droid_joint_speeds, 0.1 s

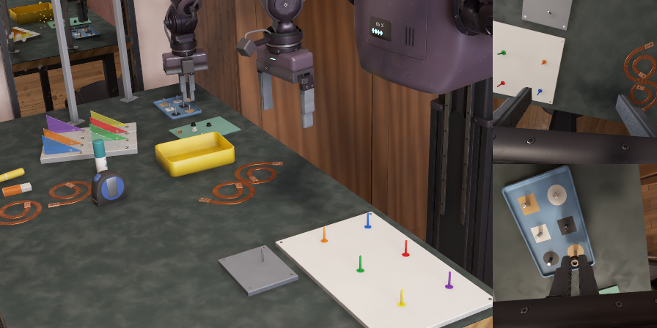R joints 7 112 -67 81 -32 29 12, 199 -703 46, 1 0 -100, -94 34 -1, 9. L joints 150 -1 -128 113 -31 42 -154, 374 -34 248, 0 0 -100, 0 -100 0, 110. Torso joints 708. Base. Camera 1212 1092 811, -50 -75 -43, -82 57 -6

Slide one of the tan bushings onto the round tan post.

[0.01, -0.01, -0.04, 0.00, 0.03, -0.01, 0.00, 1.00, 0.00, 0.00, 0.00, 0.00, 0.00, 0.00, 0.00, 0.00, 0.000, 0.000, 0.000, 0.00]
